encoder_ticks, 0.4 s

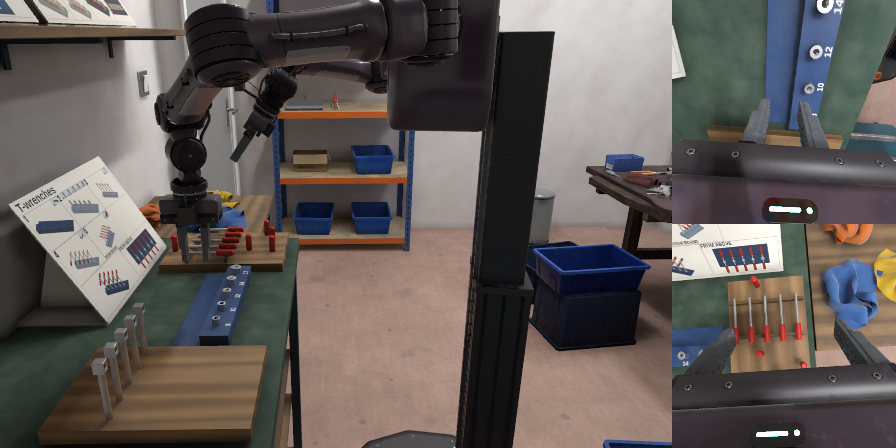R joints 39 59 -41 114 -67 -38 108, 544 -234 274, 56 10 -82, 18 -98 0, 110. L joints 86 31 -112 85 -66 -1 64, 507 165 150, 0 1 -100, -98 -17 0, 31. Torso joints 917. Base. Camera 71 1086 568, 15 -93 -34, -99 -16 -1
2495,2715,1576,3340,1288,1621,3281,110,3031,2400,772,3010,1295,2033,2777,31,917,0,0,2048

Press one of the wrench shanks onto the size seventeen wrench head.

2498,2715,1577,3341,1283,1622,3285,110,3061,2507,722,2958,1329,2092,2626,31,915,0,0,2048
